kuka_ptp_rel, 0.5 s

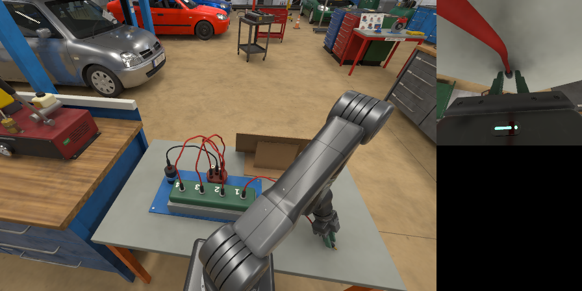R joints 44 65 109 -84 33 -11, 283 -388 13, -35 -41 -84, 77 -64 0, 25. Torso joints 541. Base. Camera -86 10 802, 74 11 -67, 14 -99 0

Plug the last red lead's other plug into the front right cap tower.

PTP_REL {A1 0.49, A2 0.08, A3 0.37, A4 -1.95, A5 -0.51, A6 1.18}
GRIP(0.2)
